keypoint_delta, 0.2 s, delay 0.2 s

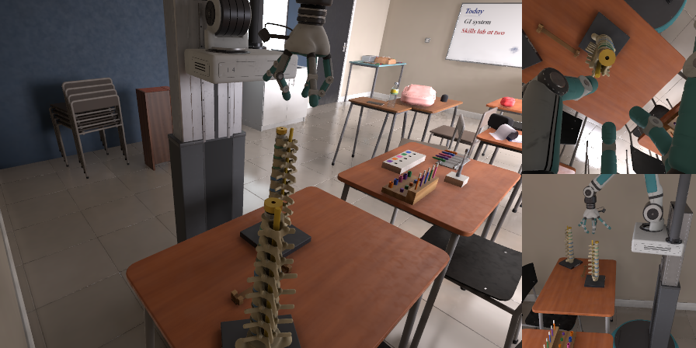R 100 147 733, -4 100 4, 91 2 41, 50, tips 0 -33 147, 112 -36 130, 19 27 146, -20 27 146, -113 -36 130. Base. Camera 574, 2 44 90, 100 -5 0

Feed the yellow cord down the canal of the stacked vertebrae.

R537489581501500501501500501t500500500i500500500m500500500r500500500l500500500 B500500500
